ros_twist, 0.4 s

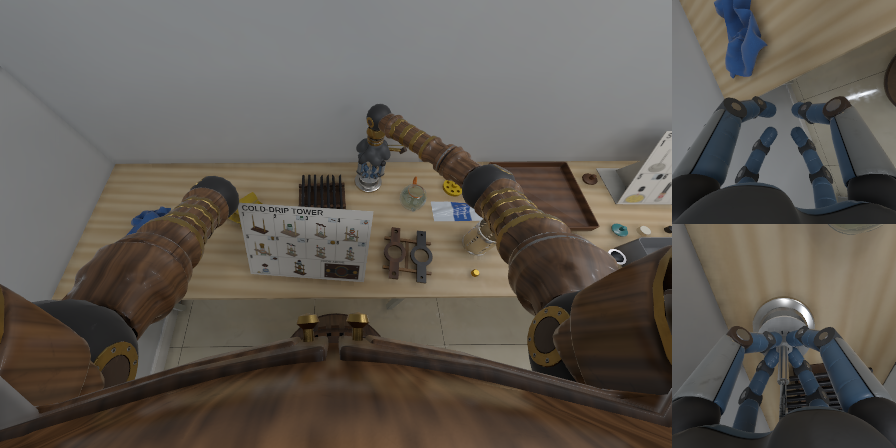R 785 -158 71, 0 -1 -100, -60 80 -1, 16, tips 0 -18 177, 18 0 178, 0 18 178, -18 0 177. L 205 610 213, 37 31 -87, 33 -93 -19, 38, tips 0 29 179, 29 0 179, 0 -29 179, -29 0 179. Base. Camera 101 0 950, 45 -1 -89, -2 -100 0

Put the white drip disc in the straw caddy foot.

right_twist: {linear: {x: 0.000, y: 0.000, z: -0.006}, angular: {x: 0.00, y: 0.00, z: 0.00}}
right_gripper: {position: 0.001}
right_thumb: {thumb_x: 0.003, thumb_y: -0.017, thumb_z: 0.010}
right_index: {index_x: 0.023, index_y: 0.001, index_z: 0.016}
right_middle: {middle_x: -0.002, middle_y: 0.023, middle_z: 0.014}
right_ring: {ring_x: -0.024, ring_y: 0.002, ring_z: 0.016}
left_twist: {linear: {x: 0.000, y: 0.000, z: 0.000}, angular: {x: 0.00, y: 0.00, z: 0.00}}
left_gripper: {position: 0.038}
left_thumb: {thumb_x: 0.000, thumb_y: 0.000, thumb_z: 0.000}
left_index: {index_x: 0.000, index_y: 0.000, index_z: 0.000}
left_middle: {middle_x: 0.000, middle_y: 0.000, middle_z: 0.000}
left_ring: {ring_x: 0.000, ring_y: 0.000, ring_z: 0.000}
cmd_vel: {linear: {x: 0.000, y: 0.000}, angular: {z: 0.000}}
